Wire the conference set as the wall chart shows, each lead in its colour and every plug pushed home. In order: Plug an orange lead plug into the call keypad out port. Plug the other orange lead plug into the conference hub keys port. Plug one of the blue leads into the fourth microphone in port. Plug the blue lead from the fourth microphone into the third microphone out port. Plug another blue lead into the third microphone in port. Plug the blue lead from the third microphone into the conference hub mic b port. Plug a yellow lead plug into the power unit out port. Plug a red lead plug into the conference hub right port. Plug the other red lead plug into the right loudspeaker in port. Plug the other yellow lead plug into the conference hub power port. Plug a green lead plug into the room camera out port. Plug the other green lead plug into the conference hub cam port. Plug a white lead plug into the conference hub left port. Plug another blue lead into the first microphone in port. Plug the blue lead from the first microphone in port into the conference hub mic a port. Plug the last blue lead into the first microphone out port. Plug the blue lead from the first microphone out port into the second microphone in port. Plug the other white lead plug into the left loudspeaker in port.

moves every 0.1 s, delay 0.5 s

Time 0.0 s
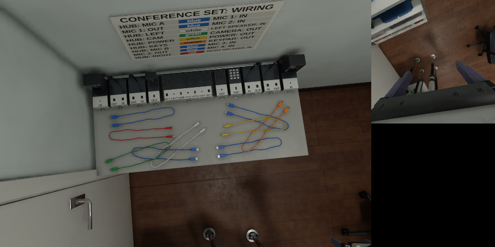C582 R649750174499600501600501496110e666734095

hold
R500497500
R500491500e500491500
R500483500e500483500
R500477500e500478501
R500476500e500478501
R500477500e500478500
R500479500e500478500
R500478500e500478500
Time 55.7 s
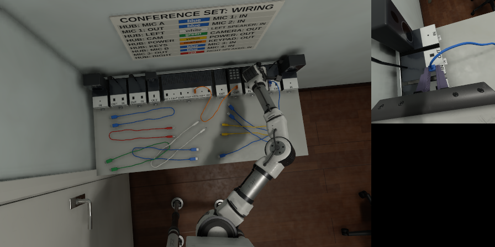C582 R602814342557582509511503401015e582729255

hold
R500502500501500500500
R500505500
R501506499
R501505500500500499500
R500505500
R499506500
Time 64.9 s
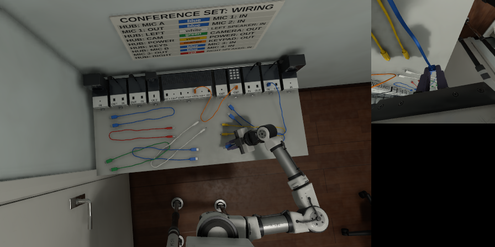C582 R551811268450584480528494404015e614740197

R530488554506503477500e477475540
R530492555507502477500e475482540
R530497555507502476500e472487541
R530502554508503475500
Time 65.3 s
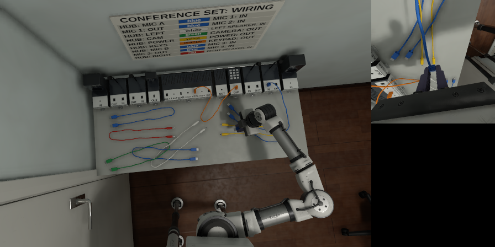C582 R562802287477596487522492403015e610726211

R528509552509503474500
R525516548509503474500
R520523539508502478500e473516534
R515528530506501484500e478521528
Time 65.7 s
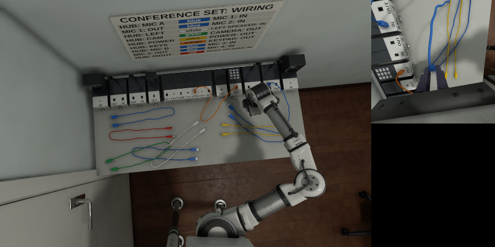C582 R576797314515599497515494401015e597715233

R510528520503500491500e485521519
R506526512501500496500
R503519505
R502511502
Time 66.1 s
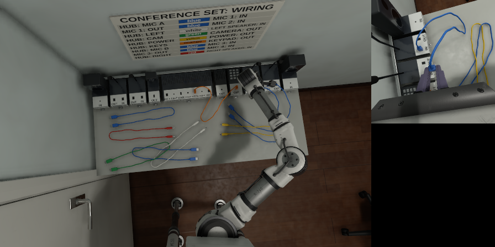C582 R586803334549587506510502401015e585719250

hold
hold
hold
hold
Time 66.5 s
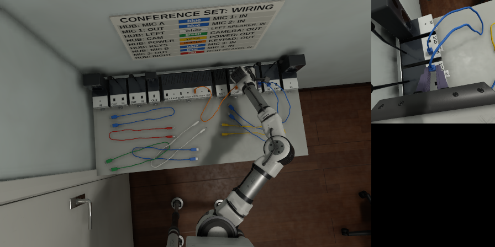C582 R589813341557582509510503401015e580727256

hold
R500502500
R500504499500499500500
R500505499
R500506500
R500506500
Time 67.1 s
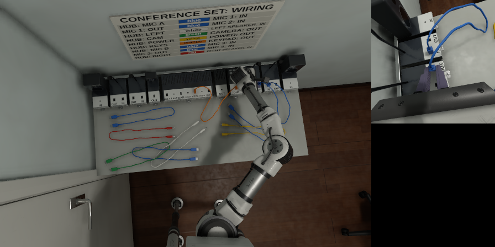C582 R589814341556582509510503401015e580727256

R500506500
R500506500
R499507500
R499508500
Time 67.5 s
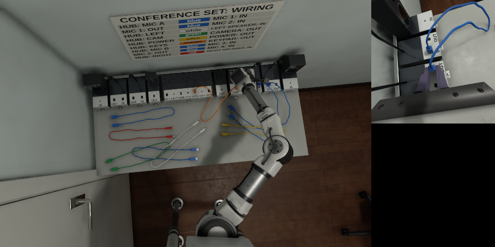C582 R589816341556582509511503401015e581729256

R499508500
R499510500
R499512500
R499513500
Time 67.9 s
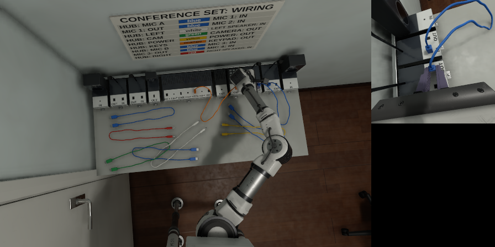C582 R589818341557582509511504401015e580730257

R499515500
R499514499e499503501
R499517500
R499519500
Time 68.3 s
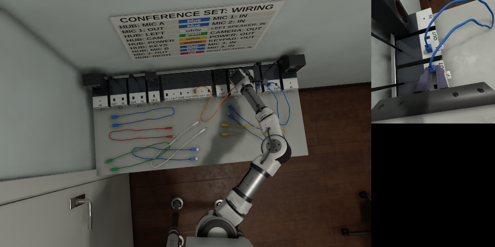C582 R589819341558581509511504401015e580731257

R500503501500500501500
R500502500
hold
hold
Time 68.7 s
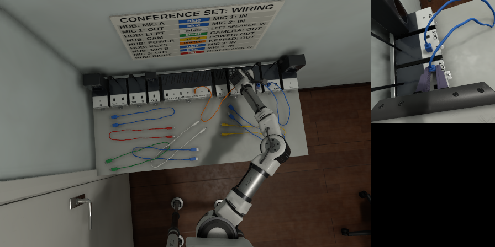C582 R589819341558581509511504401015e579731258

R500501500500500501500
hold
R499502500500500501513
R499502499
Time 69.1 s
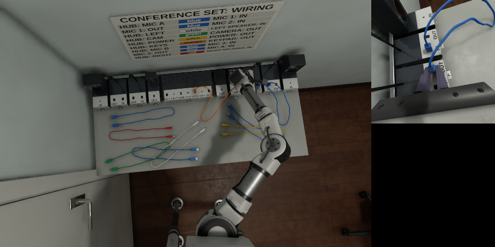C582 R589820341558581509511504401015e580731258

hold
hold
hold
hold
R500499500
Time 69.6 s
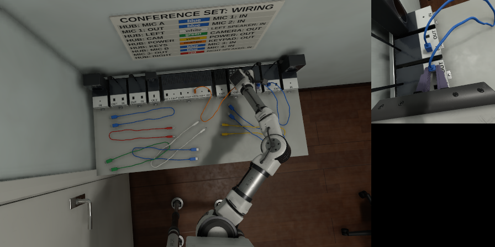C582 R589820341557581509511504401015e580731257

R498497500
R495492499
R490484496
R487476493
R485467490500500501500e503474492
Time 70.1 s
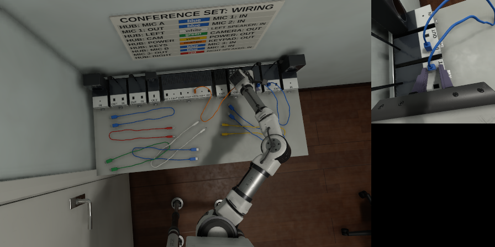C582 R589820341557582509511504401028e580731257

R485464485501500503500e506468487
R487468484506502507500
R490475484511505511500
R492484484514507517500
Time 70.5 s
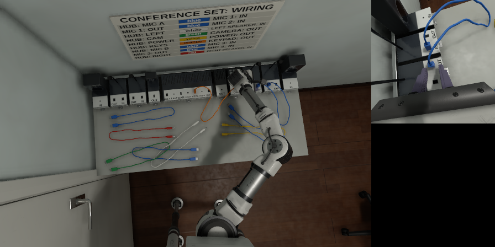C582 R585814339557582510511504401028e581727256

R493490483516508521497e540506455
R494492482517509523500e541515451
R493493481516509524500
R491495480514509525500
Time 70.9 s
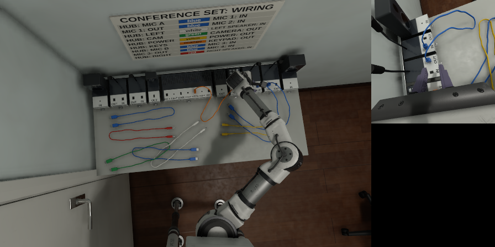C582 R580800333549586515507514401028e586715247

R490498479513509526500
R491501478511509527500e523526449
R491503478510508527500
R490507480509508528500
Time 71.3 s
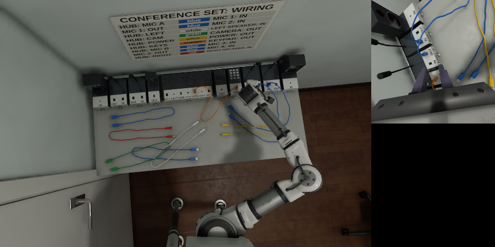C582 R576796325523592533486536408028e602718227

R490512481507508529500
R491517483505507529500e504551459
R491521485504506528500e498552465
R492528489502505528500e492560471
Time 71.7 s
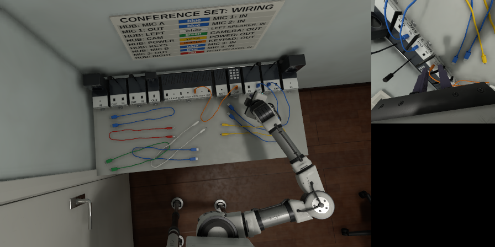C582 R572795315493588548459541419025e612729205

R493532492501504528500e487561477
R494534495501503523500
R495531498501502515500
R496522499500501508500
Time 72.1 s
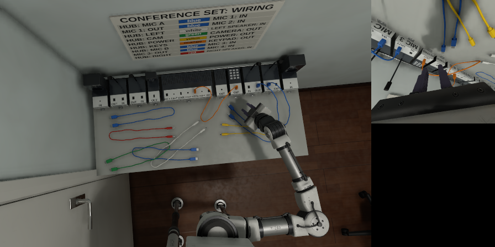C582 R567802308464573557435524428025e614751187

R499513500
R500506500
hold
hold
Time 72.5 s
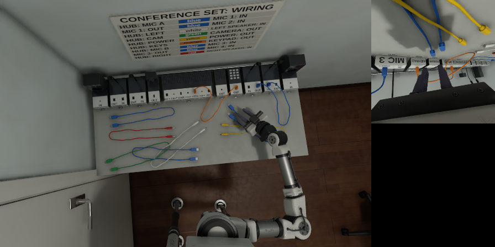C582 R564816306444557561427502431025e608775180

hold
hold
R496501506
R490503512499500499500
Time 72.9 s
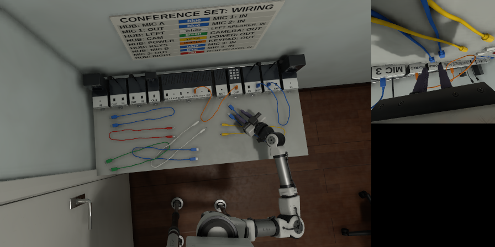C582 R564819306443555561427500432025e606778180

R485505518498500499500
R483508520498500499500
R485512517499500499500
R490516511e498503513
R496514505
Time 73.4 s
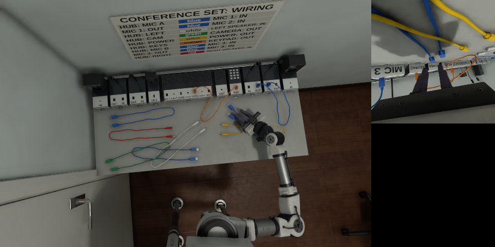C582 R563819307443556561427500431025e606778181

R499509502
R500505500
hold
R500500500
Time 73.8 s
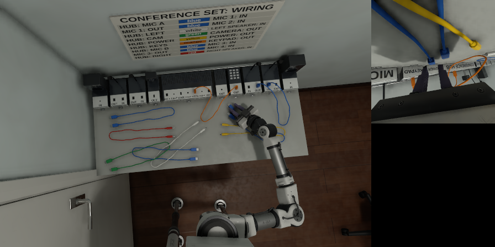C582 R556824315444558559427500431025e607777191

R500500500500500500475
hold
R500500500
hold
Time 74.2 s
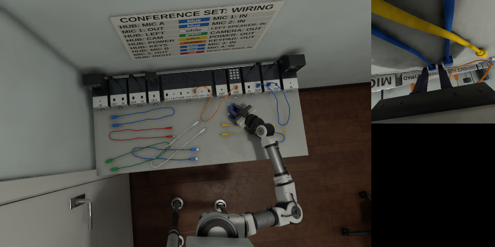C582 R556827316444558559427500431025e606779192

hold
hold
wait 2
R500494500
R500486501500500499500
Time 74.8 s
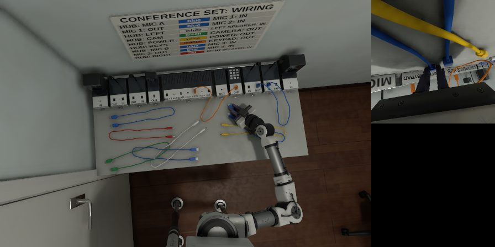C582 R555827316444558559427500431016e606779192

R500472502500499496500
R500460503500499493500
R502452505500498485500e516445515
R504450508500496478500e514431523
R506455509498495474500
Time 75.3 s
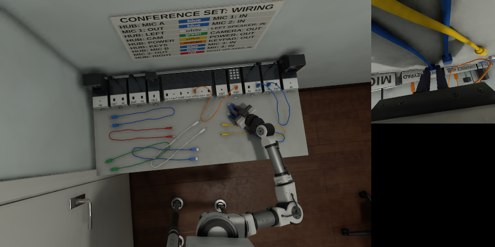C582 R555826316444558559427500431015e606779192

R509463511497494472500
R511472512496493472500
R513479513495493472500e488448533
R514486514494492472500e484454534
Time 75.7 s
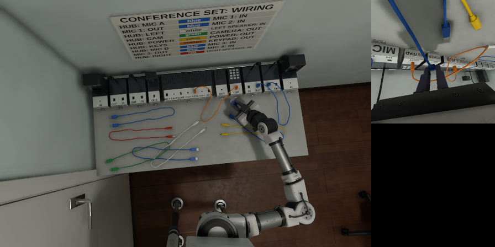C582 R557805318456569557432516429015e613755199

R515492514492492473500e480462536
R516500514491492474500e478472537
R516505515489491474500e475477538
R516510515487491475500
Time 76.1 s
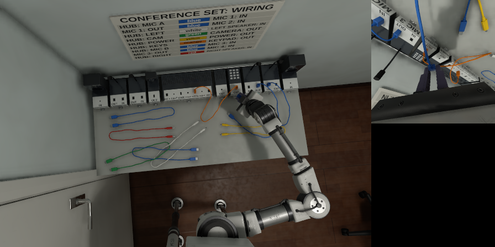C582 R562792323483585550450536421015e610731212

R515514514486491476500
R513520514485491476500
R512524513484491477500
R510527512484492480500e467512539
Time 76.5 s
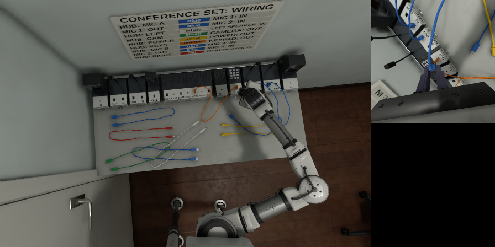C582 R569792329513592537477539411015e601717228

R509529511485494483500e469518534
R506529509490496488500e477521525
R504527507495497494500e486519516
R502519504498499498500
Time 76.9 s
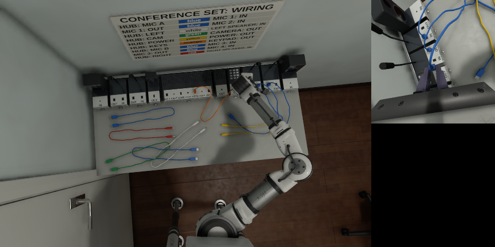C582 R575800335542589520501521402015e588718246

R501511502
R500505501
hold
hold
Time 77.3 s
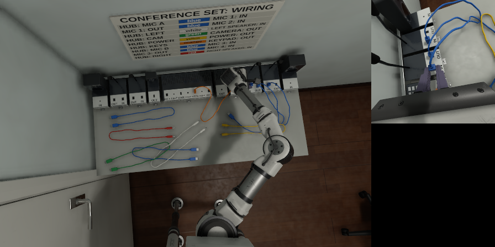C582 R578811339557582510511504401015e578725258

hold
hold
R500501500
R500504499
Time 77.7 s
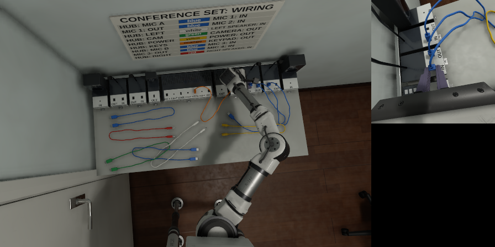C582 R578814340557582509511504401015e578728259

R501506499
R501506499
R500505500
R500505500
R500506500
R500507500499500500500
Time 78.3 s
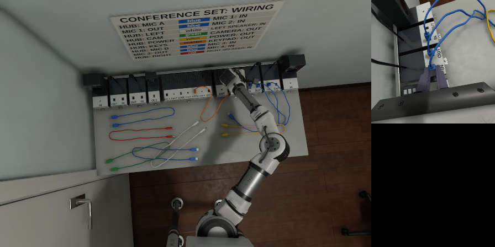C582 R578816340557582509511504401015e578729259

R500509500
R500509500
R500510500
R500512500
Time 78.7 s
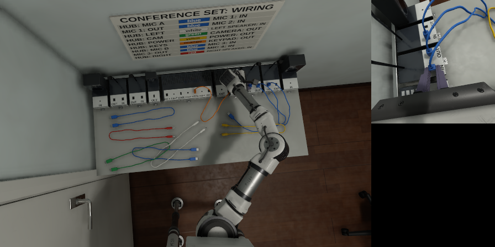C582 R578817340557581509511504401015e578730259

R500514500
R500514500
R500515500
R500517500e499505501
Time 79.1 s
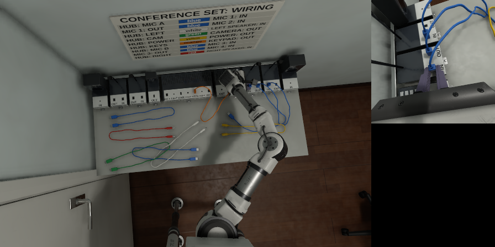C582 R578818340558581509511503401015e577731260

R500520500
R500502500500500502500
hold
R501500500500500501500
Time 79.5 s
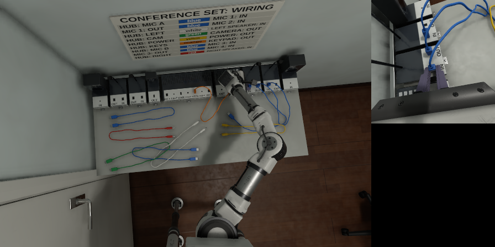C582 R578819340559581509511503401015e577732260

hold
hold
hold
R500500500500499501513
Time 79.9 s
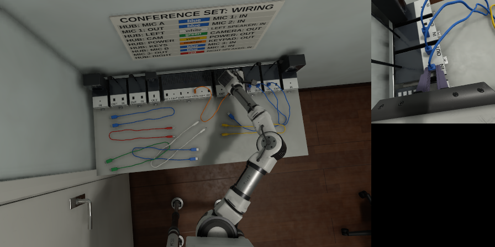C582 R578820340558581509510503401015e576732260

hold
hold
hold
hold
hold
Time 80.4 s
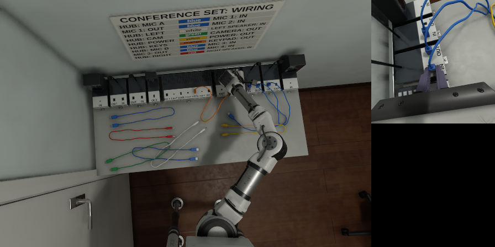C582 R578820340558581509511503401015e577732260

R499499499
R496496499
R493490499
R489484498
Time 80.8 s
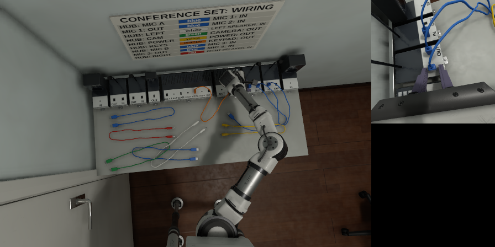C582 R578820340557582509511503401028e577731259

R486480497
R485476496
R485473492500501501500
R485468487502501502500
R488469481506502507500e517474480
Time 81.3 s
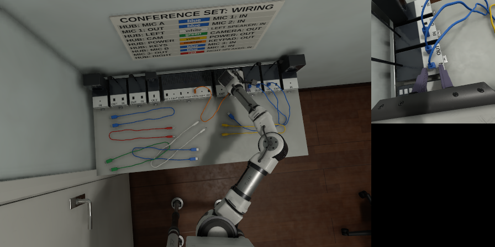C582 R577818339557582509511503401028e577730259

R491475477510504513500
R495483474513506518503
R497492472515507522500
R499500471515508524500e543504445
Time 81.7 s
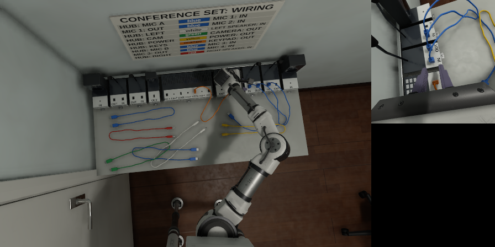C582 R569806337556582509511504401028e578722257

R500505470513508526500e540511442
R501509470512508527500
R502512471511509527500
R502516472509509527500
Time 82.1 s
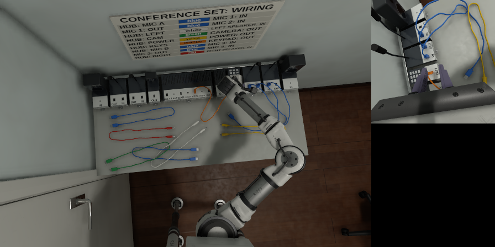C582 R566796327539590521502522402028e593715239

R502518472508508528500e520544438
R502519474507507529500e513548439
R502520477506506529500e505553444
R502522480504506529500e498555451
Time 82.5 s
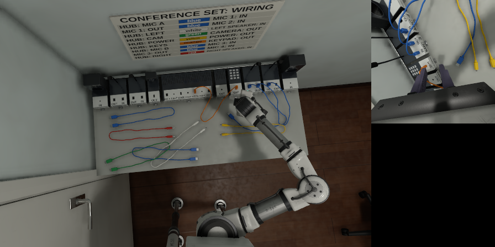C582 R565797315512593535482536409031e606719220

R501522483502506529500
R500520487501505528500
R499519492501503526500
R498516495500502520500
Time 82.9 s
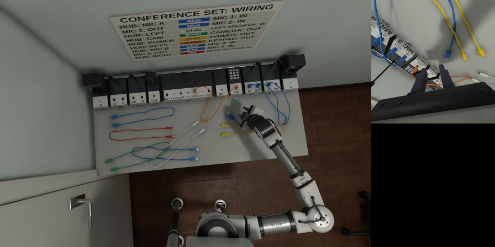C582 R566804303479586547456534417031e614738194

R498511498499501512500
R499506499500500505500
R500503500500500502500
hold
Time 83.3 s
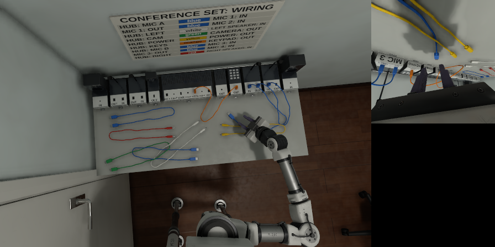C582 R566813296450568553438514423031e611763175

hold
hold
hold
R494501505500501499500
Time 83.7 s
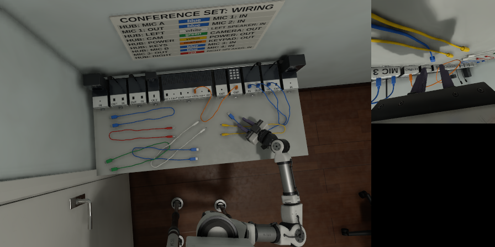C582 R566818295438556555435501424031e606776172

R488503510499503499500
R482505516499504499500e505493516
R479508519499504499500
R483513516499503500500
R489517510499502500500
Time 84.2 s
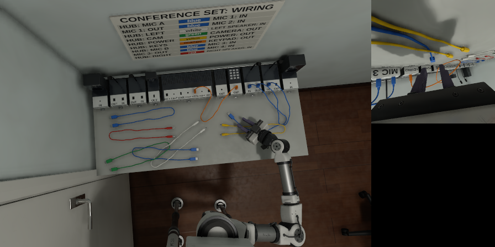C582 R565819295438556555434501425031e606776173

R495515505
R498510502
R499505500
R500502500
